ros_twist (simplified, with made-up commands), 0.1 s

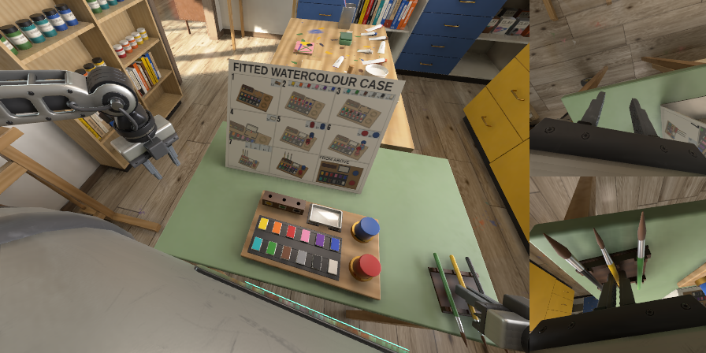R 282 -373 22, 56 13 -82, -22 98 0, 7. L 300 360 112, 0 0 -100, 94 -34 0, 44. Base. Head 20 56. Camera 107 24 509, 53 19 -83, 34 -94 0

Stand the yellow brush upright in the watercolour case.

right_twist: {linear: {x: 0.000, y: 0.000, z: 0.000}, angular: {x: 0.00, y: 0.00, z: 0.00}}
right_gripper: {position: 0.007}
left_twist: {linear: {x: 0.000, y: 0.000, z: 0.000}, angular: {x: 0.00, y: 0.00, z: 0.00}}
left_gripper: {position: 0.044}
cmd_vel: {linear: {x: 0.000, y: 0.000}, angular: {z: 0.00}}
head: {pan: 0.00, tilt: 0.00}
